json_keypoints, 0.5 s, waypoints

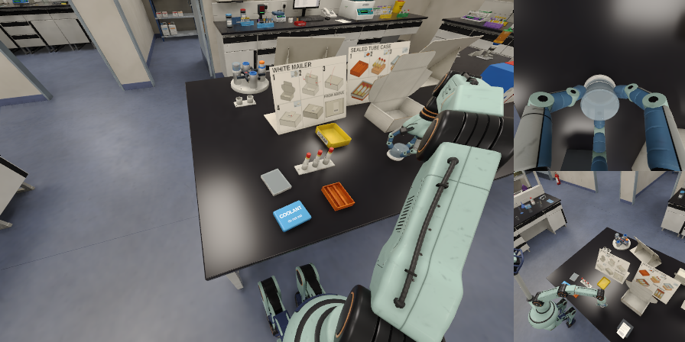R 378 -526 71, 0 0 -100, 91 -42 0, 46, tips 0 -30 146, 27 17 146, -28 16 146. Base. Head -17 50. Camera 61 187 553, 61 -19 -77, -30 -95 0
{"arm": {"points": [378.7, -526.3, 190.8, 348.2, -512.2, 70.9, 408.3, -540.2, 70.7], "thumb": [0.0, -30.2, 145.7], "index": [26.6, 16.7, 146.1], "middle": [-27.6, 16.0, 145.7]}, "base": [0.0, 0.0, 0.000], "head": [-0.302, 0.880]}

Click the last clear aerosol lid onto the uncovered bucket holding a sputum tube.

{"arm": {"points": [362.8, -492.2, 256.1, 353.5, -495.4, 133.8, 401.1, -514.1, 141.6], "thumb": [0.0, -0.1, 130.8], "index": [-9.6, -6.3, 122.0], "middle": [9.2, -4.4, 122.7]}}
